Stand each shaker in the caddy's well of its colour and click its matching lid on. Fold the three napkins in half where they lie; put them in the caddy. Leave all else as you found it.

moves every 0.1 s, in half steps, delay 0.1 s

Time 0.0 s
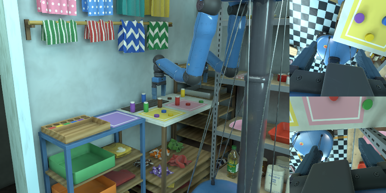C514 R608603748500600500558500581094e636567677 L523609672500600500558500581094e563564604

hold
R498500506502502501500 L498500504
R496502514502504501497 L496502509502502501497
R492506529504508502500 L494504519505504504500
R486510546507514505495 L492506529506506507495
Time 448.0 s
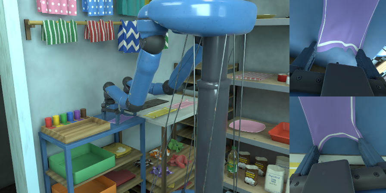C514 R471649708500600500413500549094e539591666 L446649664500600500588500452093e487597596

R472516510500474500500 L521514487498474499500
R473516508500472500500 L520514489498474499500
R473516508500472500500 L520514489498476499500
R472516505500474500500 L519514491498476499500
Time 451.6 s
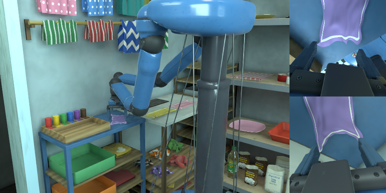C514 R456641709499600498400499504091e526580671 L457641660501600502600499495094e493601590

R513492480493530501500 L489492506507534499500
R516490479493532501500 L491494507507534499500
R518492479493532501500 L491494507507534499500
R516492479493532501500 L491494507508536497500
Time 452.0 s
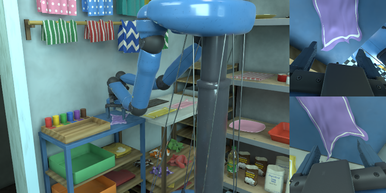C514 R459639705497600494404499528089e530584669 L454640662503600506595499470094e491600591

R516492479493532501500 L491494507508536497500
R514492478495532502500 L492496509507534499500
R513494475495532502500 L492498509507534499500
R511496474492530503500 L492498509506534496500
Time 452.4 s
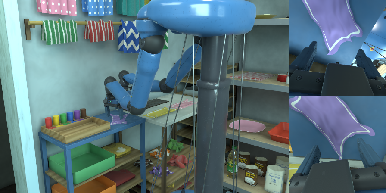C514 R463637700494599491414499551089e535589666 L452639664508599510583499445094e489600591

R509498474492530503500 L494500508504534495500
R507500475496532505500 L496500509503534493500
R505504474495532507500 L496500509503534493500
R503504473494530508500 L496502509503534493500
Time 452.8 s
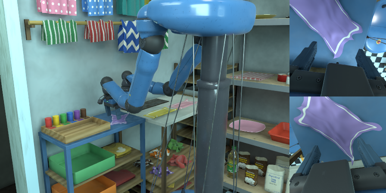C514 R464637694487599489429499571089e540593663 L451639666515598511565498424094e486598594

R503506473495530507500 L496504509503534493500
R502508470495532507500 L496504509505534493500
R502508470496532509500 L497504512505534493500
R502506470496530509500 L497504512503534493500
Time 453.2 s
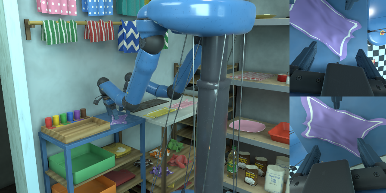C514 R465639688479597489449499586089e546597658 L450640668523597509543498410094e482595598

R503506468495530507500 L495502511503536493500
R502508470495532507500 L495504511503534493500
R502508470497530507500 L496504509503532493500
R501506472497526507500 L496504509505530493500
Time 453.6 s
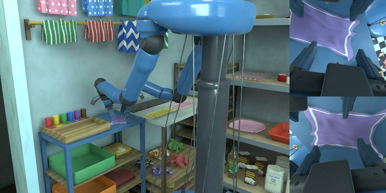C514 R466640681471595492471499596089e552601653 L449641670531595503517498401094e478591603

R501504477497524507500 L497504507504526495500
R502504486496516505500 L498502506502518496500
R501502492497508501500 L498500504501510498500
R499500497500504500500 L499500502500506500500
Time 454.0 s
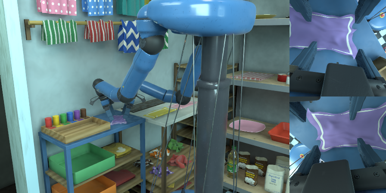C514 R466641677466594495486501599089e557603650 L448642672535594500500500400094e475587607

R501500498
hold
hold
R496506500500496500500 L503506499
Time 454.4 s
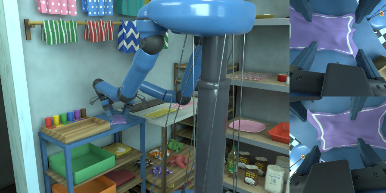C514 R466641677466594495487500599089e558603649 L448642672534594499498500400094e475587608

R490512498500494500500 L504514500
R492516499500496500500 L506518501
R494518499 L506516501
R496516500 L504514500
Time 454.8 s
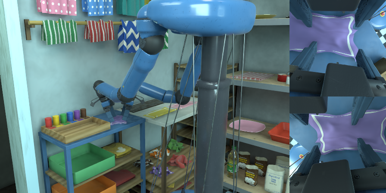C514 R464644677467594494484500599089e557603650 L449645672535594499498500400094e475587607

R498512499 L503514499
R501510498 L503512499
R501512498 L503510499
R500510500 L500508500
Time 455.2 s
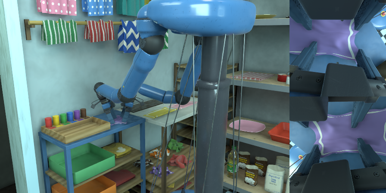C514 R464647676467594494484500599089e557603650 L450648672534594499498500400094e476587607

R500508500 L500510500
R500508500 L500512500
R500510500 L500514500
hold
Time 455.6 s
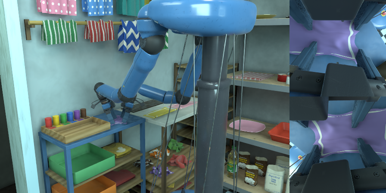C514 R464648676466594494484500599089e557603649 L450648672534594499498500400094e475587608

hold
R502510501498498499500 L498514499500498500500
R504510502498496499500 L498514499500496500500
R507510505501494498500 L497514497500492500500
R508510506499494497500 L495514496500490500500
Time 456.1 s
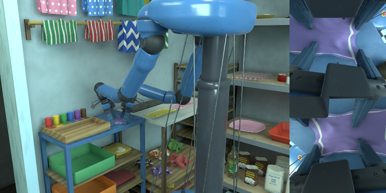C514 R464648676466594494482500598089e557603650 L450648672534594500500500400094e475587607

R510510507500494496500 L495514496500488500500
R512510507500492496500 L496514494499488502500
R512510507500492496500 L495514491499488502500
R512510507500494496500 L495514491499488502500
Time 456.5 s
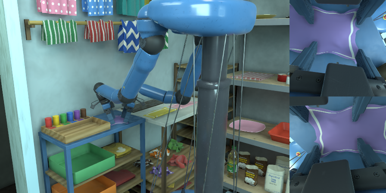C514 R466648678467594492476500597088e557603650 L449648672533594503508500400093e476588606

R512510507500494496500 L495514491499490502500
R512510507500492496500 L495514491500490500500
R512510507500492496500 L495514491500488500500
R512510507500494496500 L497514492499488502500
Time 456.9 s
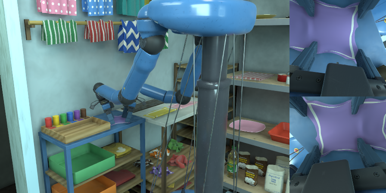C514 R467648679469594490470500596088e557603651 L448648671532595505516500401093e476589604

R514510508500494496500 L497514492499490502500
R514510508502494496500 L495514491499490502500
R512510507502492494500 L495514491499488502500
R512512507501492494500 L495514491499488502500
